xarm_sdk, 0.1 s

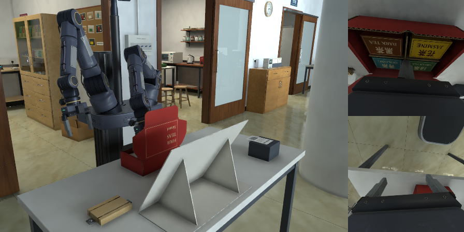R 244 -409 153, 25 5 -97, -21 98 0, 108. L 499 -196 73, 41 1 -91, -1 100 0, 0. Base. Camera 1352 -969 538, -66 71 -26, 73 68 1
right.set_servo_cartesian([244.1, -409.3, 153.4, 180.0, 14.6, -167.9])
right.set_gripper_position(836)
left.set_servo_cartesian([499.3, -195.8, 72.8, 179.8, 24.0, -179.4])
left.set_gripper_position(0)
base.move(0.0, 0.0, 0.0)

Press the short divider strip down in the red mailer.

right.set_servo_cartesian([285.6, -404.5, 165.5, 179.5, 14.0, -157.5])
right.set_gripper_position(527)
left.set_servo_cartesian([499.3, -195.0, 111.9, 178.8, 23.4, -182.3])
left.set_gripper_position(1)
base.move(-0.1, 0.1, 0.0)
